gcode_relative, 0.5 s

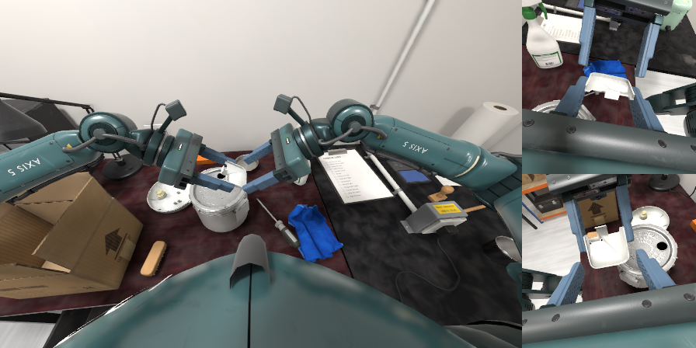R 367 10 303, 0 82 -57, 100 1 0, 74. L 367 56 300, 2 -84 -54, -100 0 -2, 59. Base. Head -2 47. Camera 109 -3 578, 68 -3 -74, -4 -100 0

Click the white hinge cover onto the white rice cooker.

T1 G91 G1 X-10.6 Y-106.4 Z12.1 A-3.1 B0.7 C-2.9 S74.2
T2 G91 G1 X3.4 Y-5.1 Z-8.1 A3.6 B7.3 C14.1 S49.1
